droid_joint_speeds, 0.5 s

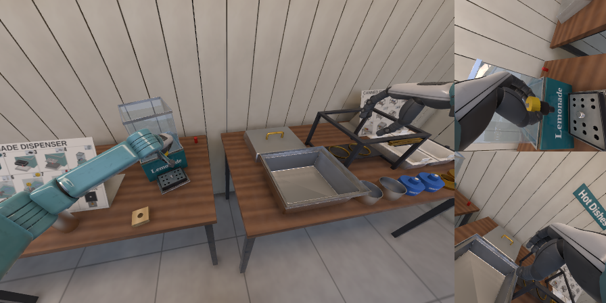R joints 75 67 -37 108 72 -71 19, 552 -337 403, 30 8 -95, 92 25 31, 47, tips 15 16 125, 21 78 126, 4 78 125. L joints 56 47 -51 101 18 -74 32, 610 332 182, 21 40 -89, -98 11 -19, 32, tips 15 -24 124, 21 -69 125, 4 -72 125. Torso joints 298. Base. Head 6 40. Camera 155 10 603, 76 9 -65, 11 -99 0

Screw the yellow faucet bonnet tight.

[0.00, 0.00, 0.00, 0.00, 0.00, 0.00, 0.00, 0.51, 0.000, 0.000, 0.000, 0.000, 0.000, 0.000, 0.000, 0.000, 0.000, 0.13, 0.43, -0.17, -0.33, 1.89, 1.09, -2.17, 0.82, 0.000, 0.000, 0.000, 0.000, 0.000, 0.000, 0.000, 0.000, 0.000, 0.000, 0.000, 0.000, 0.000, 0.00, 0.00]
